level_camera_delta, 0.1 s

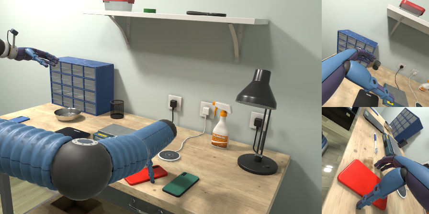R -37 599 1025, -2 100 3, -53 -3 85, 116, tips 15 -26 139, 23 108 142, 6 108 142, -11 109 138. L -490 241 1337, 91 42 3, 4 0 -100, 116, tips 15 27 139, 23 -111 142, 6 -111 142, -11 -111 137. Camera 611, 2 30 95, 100 -5 0

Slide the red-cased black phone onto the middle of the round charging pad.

R500501500500500500486t500510502i500491500m500490500r500491500 L500500500
